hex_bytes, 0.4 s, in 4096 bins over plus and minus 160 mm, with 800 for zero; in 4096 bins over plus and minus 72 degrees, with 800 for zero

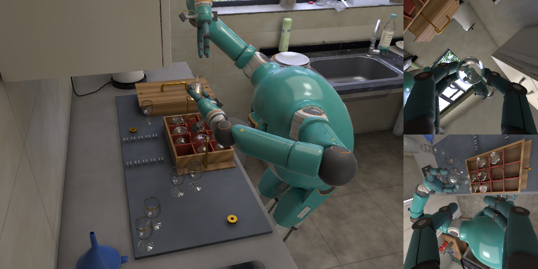R 21 459 1159, 6 88 -47, -9 48 87, 47, tips 0 -33 146, 12 32 147, -12 32 146. L -5 549 1037, -37 -5 93, -65 -70 -30, 39, tips 0 28 145, 12 -28 146, -12 -27 147. Base. Camera 828, 1 57 82, 100 -2 0

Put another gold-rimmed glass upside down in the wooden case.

7A87C97738357EC7BD9EE8008008008008008008008008006C86A49628396614D1D00800800800800800800800800800800800800
